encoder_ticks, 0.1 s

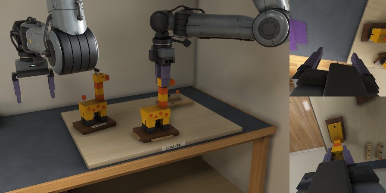R joints -27 10 -23 124 -17 -95 -48, 232 -120 215, 0 1 -100, 100 0 0, 33. L joints -18 -3 10 114 1 -96 -12, 321 300 200, 0 0 -100, 0 -100 0, 94. Torso joints 772. Base. Camera -707 356 522, 87 -38 -33, -40 -91 -2
1746,2165,1783,3454,1860,964,1500,33,1842,2013,2160,3348,2064,957,1914,94,772,0,0,2048

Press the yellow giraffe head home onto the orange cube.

1744,2165,1785,3439,1860,975,1499,23,1841,2013,2161,3350,2064,955,1914,94,771,0,0,2048
